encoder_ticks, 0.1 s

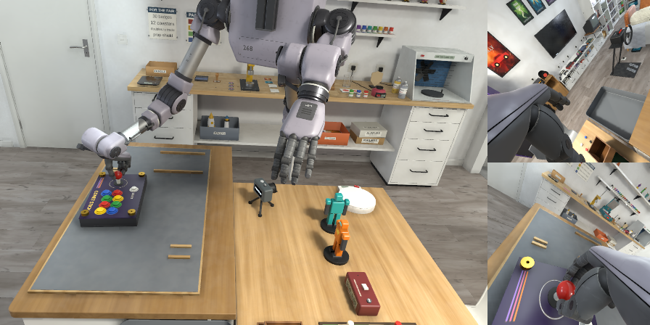R joints 15 19 60 9 -112 165, 332 -478 977, 0 0 -100, -100 -9 0, 29, tips 15 25 124, 22 69 125, 5 69 125, -12 41 59, -27 39 53. L joints 40 -3 105 -3 -108 -1, 589 256 1362, 0 0 -100, -100 0 0, 96, tips 15 12 123, 26 -105 124, 5 -106 125, -16 -106 122, -40 -102 103. Torso joints 747. Base. Camera 1241 411 1723, -81 -32 -48, -40 91 7
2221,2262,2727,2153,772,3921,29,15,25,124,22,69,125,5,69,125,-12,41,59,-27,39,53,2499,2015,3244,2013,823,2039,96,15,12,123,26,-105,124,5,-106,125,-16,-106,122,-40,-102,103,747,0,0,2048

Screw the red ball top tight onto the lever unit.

2220,2262,2730,2151,770,3918,27,15,25,124,22,69,125,5,69,125,-11,41,60,-27,38,53,2498,2015,3244,2013,823,2039,96,15,12,123,26,-105,124,5,-106,125,-16,-106,122,-40,-102,103,747,0,0,2048
